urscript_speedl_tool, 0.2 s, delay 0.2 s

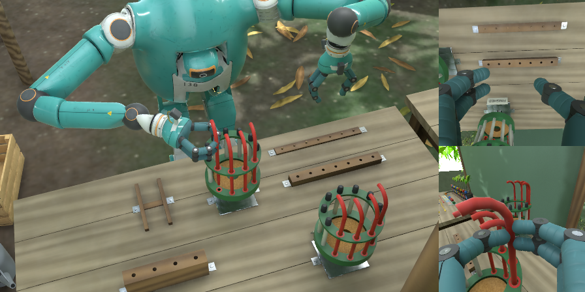R -38 972 836, 92 9 -38, -39 1 -92, 2, tips 0 -11 129, 12 8 130, -12 8 131. L 269 981 1027, 0 100 0, 98 0 20, 56, tips 0 37 146, 12 -36 146, -12 -36 147. Base. Camera 1273, -3 76 65, 100 4 0

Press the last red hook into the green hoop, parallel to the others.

speedl(in_tool([-0.039, 0.000, 0.003, 0.00, 0.00, 0.00]), a=5) # right
rq_move(255) # right
set_thumb([0.000, 0.000, 0.000]) # right
set_index([0.000, 0.000, 0.000]) # right
set_middle([0.000, 0.000, 0.000]) # right
speedl(in_tool([0.000, 0.000, 0.000, 0.00, 0.00, 0.00]), a=5) # left
rq_move(141) # left
set_thumb([0.000, 0.000, 0.000]) # left
set_index([0.000, 0.000, 0.000]) # left
set_middle([0.000, 0.000, 0.000]) # left
set_base([0.000, 0.000, 0.00])
